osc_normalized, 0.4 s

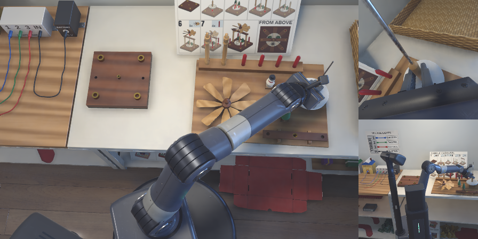R 289 -615 113, 26 -73 -63, -94 -34 1, 15. Base. Camera -74 -130 1156, 34 -3 -94, -27 -96 -7

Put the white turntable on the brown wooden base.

[0.015, 0.032, 0.213, 0.000, 0.000, 0.000, 0.86, 0.000, 0.000, 0.000]
